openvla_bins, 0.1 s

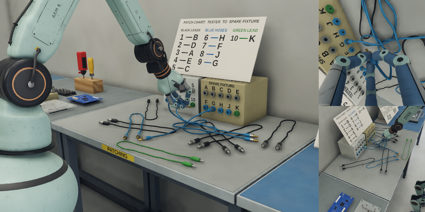R 86 -11 1240, 47 66 58, -88 38 27, 8, tips 0 -12 147, 11 3 144, -11 3 144. Base. Camera 415, -4 -96 -26

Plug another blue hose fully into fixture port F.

131 129 133 128 117 111 0 128 128 128 128 128 128 128 128 128 128 128 128
